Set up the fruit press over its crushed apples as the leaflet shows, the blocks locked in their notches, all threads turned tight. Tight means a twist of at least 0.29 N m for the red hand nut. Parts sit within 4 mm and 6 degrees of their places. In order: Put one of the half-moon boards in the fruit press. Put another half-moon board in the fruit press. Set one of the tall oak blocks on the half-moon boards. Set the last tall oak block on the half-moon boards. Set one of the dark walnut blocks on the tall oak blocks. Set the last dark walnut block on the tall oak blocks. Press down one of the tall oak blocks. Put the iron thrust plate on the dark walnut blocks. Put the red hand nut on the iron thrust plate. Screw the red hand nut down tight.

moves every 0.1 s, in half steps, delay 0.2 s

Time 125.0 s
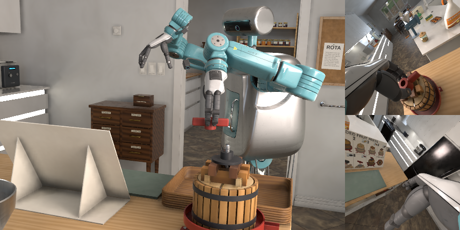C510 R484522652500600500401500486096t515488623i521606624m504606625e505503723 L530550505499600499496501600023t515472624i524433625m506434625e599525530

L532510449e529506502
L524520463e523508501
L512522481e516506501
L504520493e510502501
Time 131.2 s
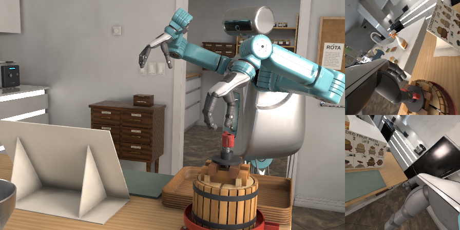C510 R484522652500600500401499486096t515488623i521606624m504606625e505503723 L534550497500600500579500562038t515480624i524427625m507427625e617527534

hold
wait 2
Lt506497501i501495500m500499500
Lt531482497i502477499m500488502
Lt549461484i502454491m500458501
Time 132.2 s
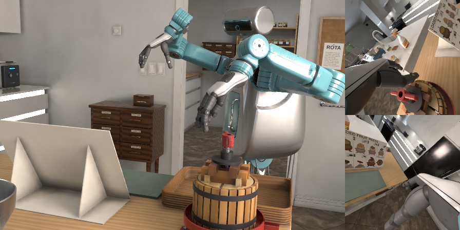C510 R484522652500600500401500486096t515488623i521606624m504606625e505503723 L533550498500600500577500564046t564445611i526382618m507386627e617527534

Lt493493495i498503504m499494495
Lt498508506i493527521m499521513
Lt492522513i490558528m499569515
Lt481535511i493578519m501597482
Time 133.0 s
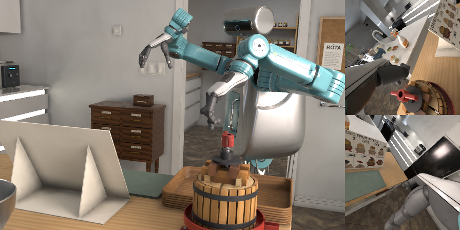C510 R484522652500600500401500486096t515488623i521606624m504606625e505503723 L533550498500600500577500564000t542432588i516437628m505449597e617527534

Lt497503498m500501495
L498508499t498502499i501506498m500500497
L498522499
L498532499
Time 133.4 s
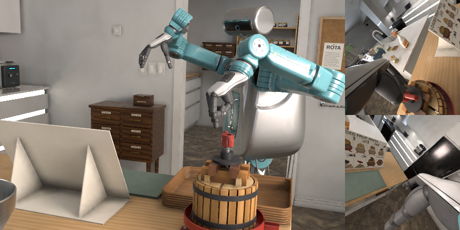C510 R484522652500600500401500486096t515488623i521606624m504606625e505503723 L533550498500600500577500564000t523454582i517446626m506457576e617527534

L500536500i500502499
L523526507i500502500e526508510
L559512518i500502500e556512523
L579502501e561516527
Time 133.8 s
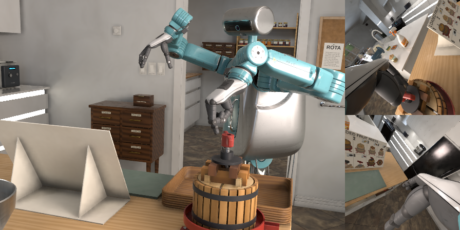C510 R484522652500600500401500486096t515488623i521606624m504606625e505503723 L533556498500600500577500564000t522455581i518452624m506456575e618527534

L580500463i500501500
L548502431
L508504412
L460504423501500498500
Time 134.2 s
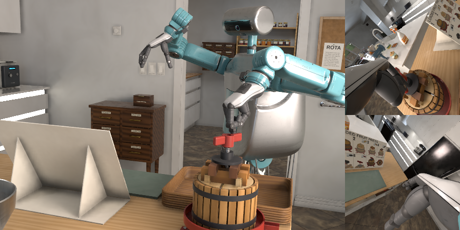C510 R484521653499600500401499486096t515488623i521606624m504606625e505502723 L546557497500600499577501564000t521456581i517453624m506456575e629530539

L425504450
L414502495
L421502541
L455500574
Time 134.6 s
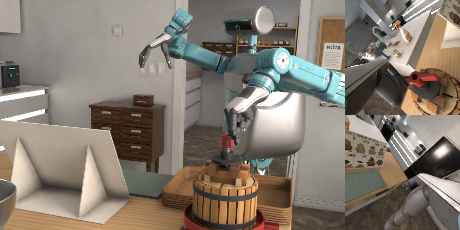C510 R484522652499600500401499486096t515488623i521606624m504606625e505502723 L541558482501600501577499564000t521456581i518454624m506456575e618528534

L496500589i500498501e533508510
L540500575e561514520
L575502548e575516529
L585502501i500502499
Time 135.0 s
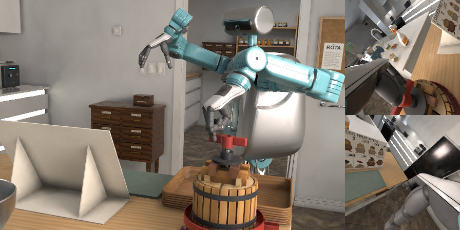C510 R484522652500600500401500486096t515488623i521606624m504606625e505503723 L531558494501600500577500564000t521456581i517450625m506456575e616527534

L578502457i500503499
L543504425
L499502412
L455502426
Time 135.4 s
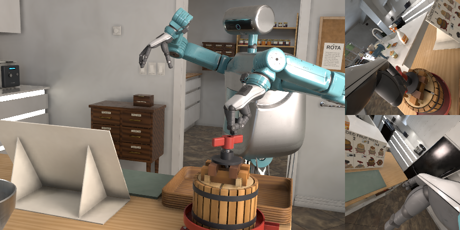C510 R484522653499600500401499486096t515488623i521606624m504606625e505502723 L547559496500600500577500564000t521456581i517453624m506456575e629530539

L423502456
L413502503
L423502548i499497501e462500488
L458500577e498508499
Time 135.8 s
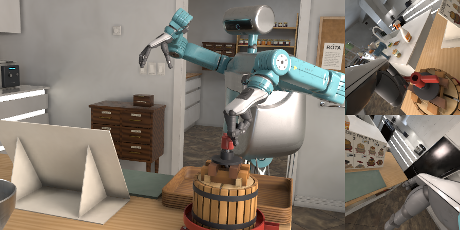C510 R484522652499600500401499486096t515488623i521606624m504606625e505502723 L541559482501600501577499564000t521456581i518454624m506456575e618528534

L503500589i499498501
L548500571
L580502541
L585502494
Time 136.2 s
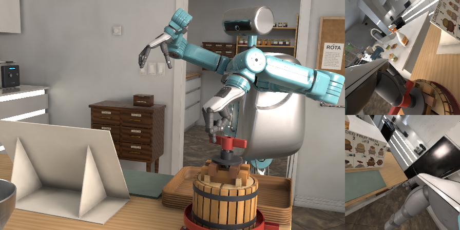C510 R484522652500600500401500486096t515488623i521606624m504606625e505503723 L531559495501600500577500564000t521456581i517450625m506456575e617528534

L573502451i500501500
L538504424i500501500
L495504411
L450502429
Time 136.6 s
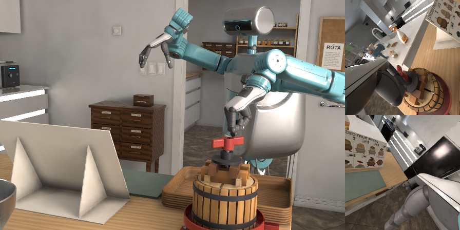C510 R484522653500600500401500486096t515488623i521606624m504606625e505503723 L547560496500600500577500564000t521456581i517452625m506456575e630529539

L419502463
L414502510
L428502551i499497501e464502487
L464500579
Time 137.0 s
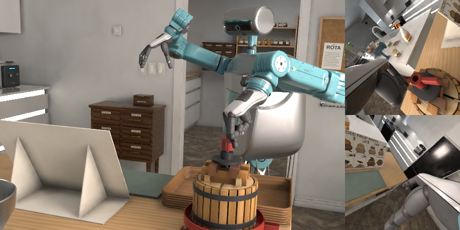C510 R484522652499600500401499486096t515488623i521606624m504606625e505503723 L540560482501600501577499564000t521456581i517454624m506456575e618527534

L507500588
L553502568
L581502535
L584502490i500503499e562514529
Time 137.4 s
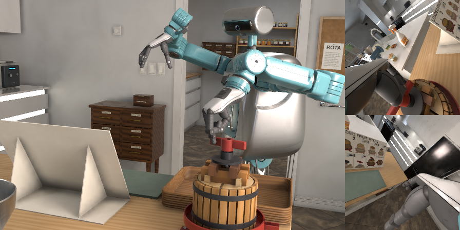C510 R484522652500600500401500486096t515488623i521606624m504606625e505502723 L532560495501600500577500564000t521456581i517449625m506456575e617528534

L571502446
L532502420i500503499
L489502411
L446502436
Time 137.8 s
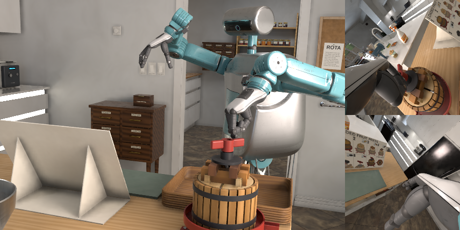C510 R484522653500600500401500486096t515488623i521606624m504606625e505503723 L547561495500600500577500564000t521456581i517452625m506456575e630530540

L419502471
L430502498
L463502504i499498501
Li499498501
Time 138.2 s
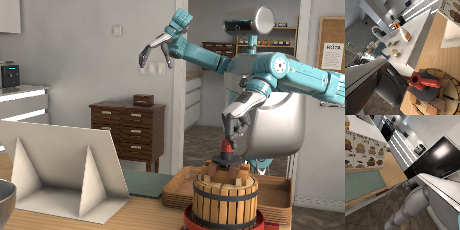C510 R484522652499600500401499486096t515488623i521606624m504606625e505503723 L540561482501600501577499564000t521456581i518454624m506456575e618528534

hold
hold
L498500501
L495498503
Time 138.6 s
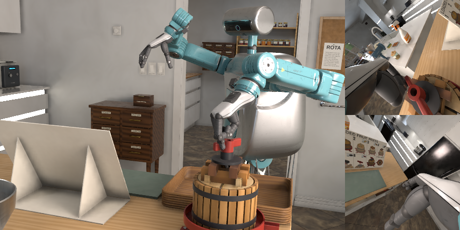C510 R484522652499600500401499486096t515488623i521606624m504606625e505502723 L535561482501600500577499564000t521456581i517452624m506456575e615527533

L492498506499500502500i500501500
L489498507
L491500508i500501500
L491500508
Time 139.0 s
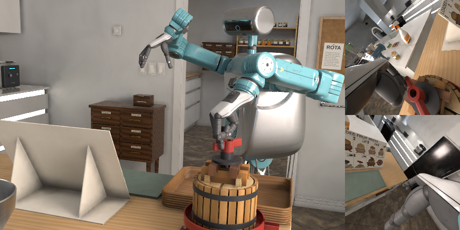C510 R484522652499600500401499486096t515488623i521606624m504606625e505502723 L534561483500600500577500564000t521456581i517452625m506456575e614527533

L491500508i500499500
L491500508
L493500508i500501500
L495500509i499500500
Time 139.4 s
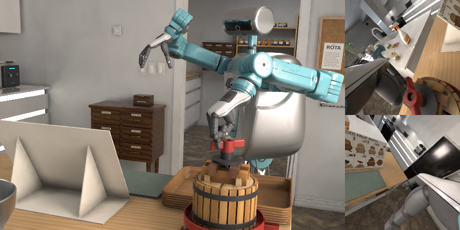C510 R484522652499600500401499486096t515488623i521606624m504606625e505502723 L532561484500600500577500564000t521456581i517453624m506456575e614527533

L495500509
L495500509i500501500
L495500511
L495500511
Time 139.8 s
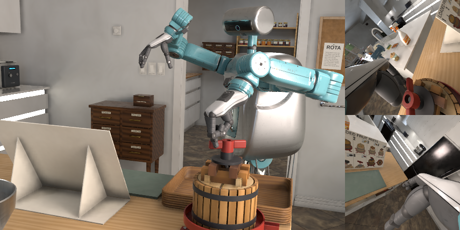C510 R484522652499600500401499486096t515488623i521606624m504606625e505502723 L531561486500600500577500564000t521456581i517452625m506456575e614527533

L497500510
L497498510
L497498511
L498500512
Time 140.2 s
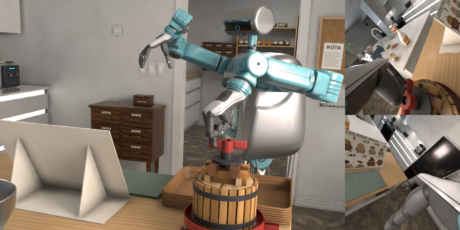C510 R484522652500600500401500486096t515488623i521606624m504606625e505502723 L530561488500600500577500564000t521456581i517452625m506456575e614527533

L498500514
L498500514
L498500514
L500500515
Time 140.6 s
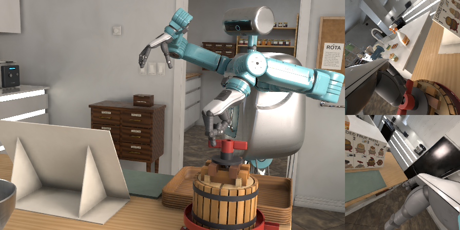C510 R484522652500600500401500486096t515488623i521606624m504606625e505502723 L530561490500600499577500564000t521456581i517451625m506456575e615527533

L499500516i500504499
L501500517
L501500517i501506498e506506502
L501500519i501507498e506506502
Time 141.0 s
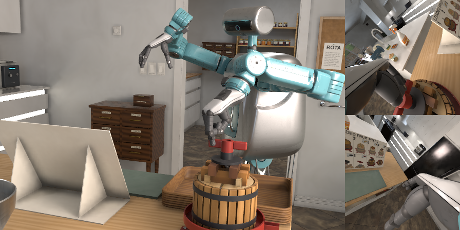C510 R484522652499600500401500486096t515488623i521606624m504606625e505502723 L530561491500600499576501564000t521456581i516448626m506456575e615527533

L501502519i502511497e506506502
L500498500500500500500i502513496
Li502515495
Li502514495
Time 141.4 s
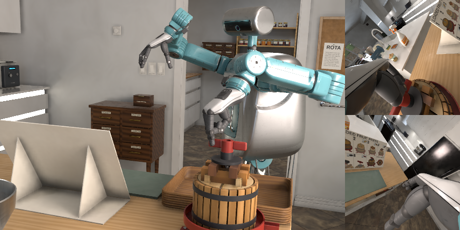C510 R484522652500600500401500486096t515488623i521606624m504606625e505503723 L531561493500600499576501565000t521456581i516444627m506456575e617528534

hold
R501500502 Li502511496
hold
L501498504
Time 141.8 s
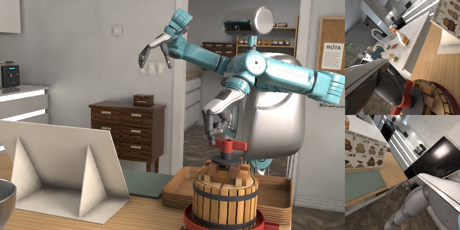C510 R484522652500600500401500486096t515488623i521606624m504606625e505503723 L530561492500600499576501565000t521456581i516448626m506456575e616528534

L501494498i502512496
L499486489i502513496
L500468492i502513495
L502452499i502512495
L514440510i502509496
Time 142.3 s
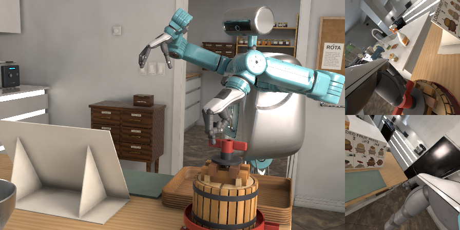C510 R484522652500600500401500486096t515488623i521606624m504606625e505503723 L530560491500600499576501565000t521456581i517452625m506456575e615528533

L525436520i500497501
L537446530502500499500i499495502
L542458534i499495502
L540468533i499496502
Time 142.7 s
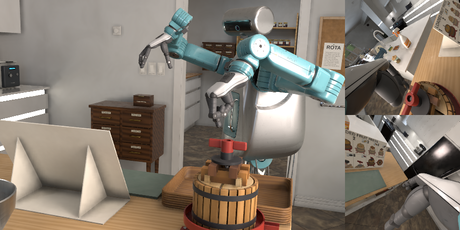C510 R484522652500600500401500486096t515488623i521606624m504606625e505503723 L533548493500600499576501564000t521456581i519460621m506456575e615527533

L535474529500502500500i499497501
L527482523i499497501
L520486516
L510492507
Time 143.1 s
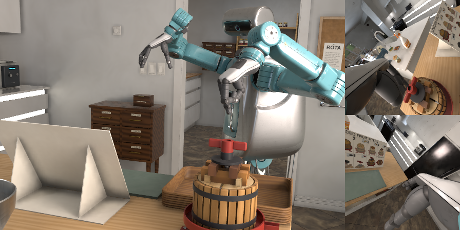C510 R484522652500600500401500486096t515488623i521606624m504606625e505503723 L541541500500600500577501564000t521456581i518454624m506456575e620528535

hold
L500500500
hold
hold
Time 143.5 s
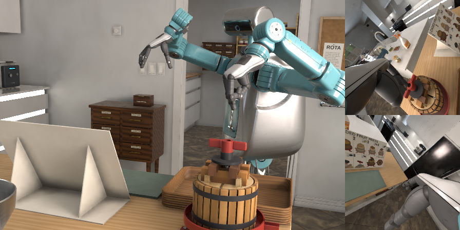C510 R484522652500600500401500486096t515488623i521606624m504606625e505503723 L544539502500600500577500564000t521456581i517452624m506456575e622528536

Lt499500502i500497501
Lt499502517i499483504m500499511
Lt497519538i500468505m499491532
Lt495542540i502451499m498462546
Lt495552524i504463497m498441537
Lt497539506i504478497m499448518
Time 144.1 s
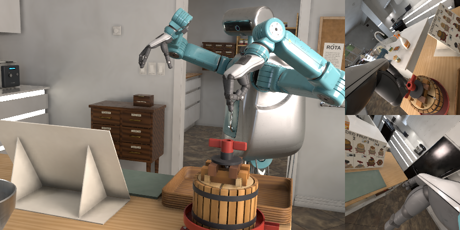C510 R484522652500600500401500486096t515488623i521606624m504606625e505503723 L544539502500600500577500564000t520458599i516436628m506456588e622528536

Lt499518499i503489498
Lt500506499m500490499
Lt500503499
hold
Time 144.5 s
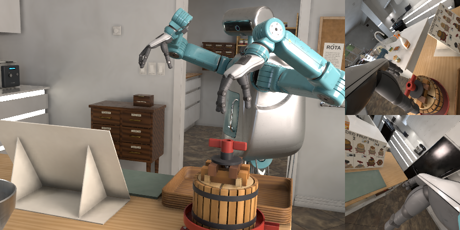C510 R484522652500600500401500486096t515488623i521606624m504606625e505503723 L544539502500600500577500564096t515509624i521397625m504397626e622528536

hold
hold
hold
hold
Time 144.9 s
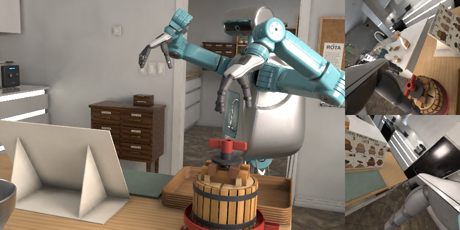C510 R484522652500600500401500486096t515488623i521606624m504606625e505503723 L544539502500600500577500564096t515512623i521396625m504394625e622528536

hold
hold
hold
hold
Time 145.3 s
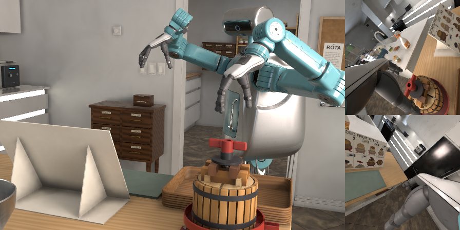C510 R484522652500600500401500486096t515488623i521606624m504606625e505503723 L544539502500600500577500564096t515512623i521396625m504394625e622528536

hold
hold
hold
hold
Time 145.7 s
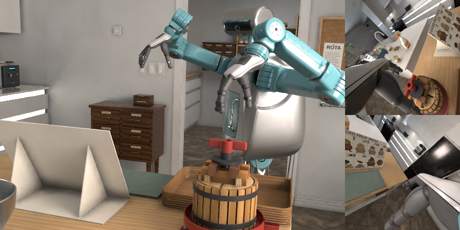C510 R484522652500600500401500486096t515488623i521606624m504606625e505503723 L544539502500600500577500564096t515512623i521396625m504394625e622528536

done
